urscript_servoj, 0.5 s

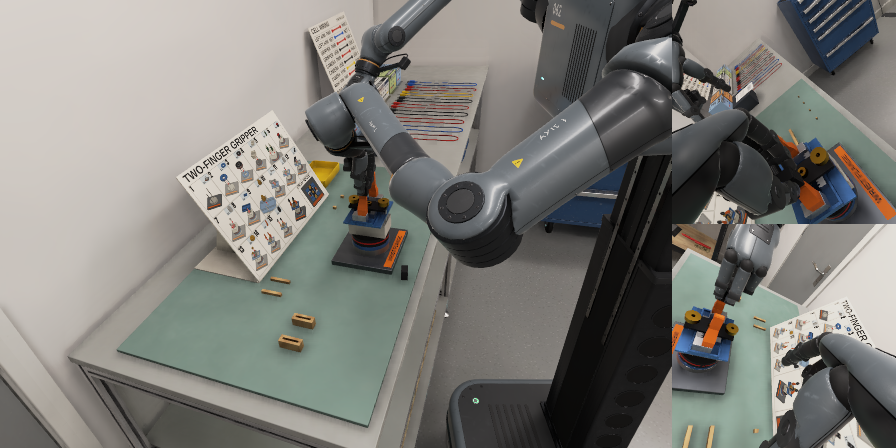R joints 88 106 -110 126 107 -26 -24, 477 -323 253, 0 0 -100, 70 71 0, 71, tips 17 -13 122, 29 105 124, 6 44 75, -13 40 66. L joints 49 25 -54 99 80 -71 -40, 463 -105 210, 0 -3 -100, 30 95 -3, 9, tips 17 -34 123, 25 -59 124, 6 -59 124, -13 -42 57. Torso joints 837. Base. Camera 425 713 660, 11 -83 -55, -99 -7 -9
servoj([1.5295, 1.8524, -1.9239, 2.2046, 1.8695, -0.4572, -0.4164]) # right
rq_move(67) # right
set_thumb([0.017, -0.013, 0.122]) # right
set_index([0.029, 0.105, 0.124]) # right
set_middle([0.006, 0.044, 0.075]) # right
set_ring([-0.013, 0.040, 0.066]) # right
servoj([0.8577, 0.4380, -0.9505, 1.7275, 1.3888, -1.2328, -0.6982]) # left
rq_move(230) # left
set_thumb([0.017, -0.034, 0.123]) # left
set_index([0.025, -0.059, 0.124]) # left
set_middle([0.006, -0.059, 0.124]) # left
set_ring([-0.013, -0.042, 0.057]) # left
set_torso([0.837])
set_base([0.000, 0.000, 0.0000])

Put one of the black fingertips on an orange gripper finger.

servoj([1.5299, 1.8529, -1.9238, 2.2055, 1.8683, -0.4577, -0.4151]) # right
rq_move(66) # right
set_thumb([0.017, -0.013, 0.121]) # right
set_index([0.029, 0.105, 0.123]) # right
set_middle([0.006, 0.044, 0.076]) # right
servoj([0.8544, 0.4381, -0.9530, 1.7256, 1.3877, -1.2310, -0.7006]) # left
rq_move(217) # left
set_thumb([0.017, -0.030, 0.123]) # left
set_index([0.025, -0.062, 0.125]) # left
set_middle([0.006, -0.062, 0.124]) # left
set_ring([-0.014, -0.041, 0.057]) # left
set_base([0.000, 0.000, 0.0002])
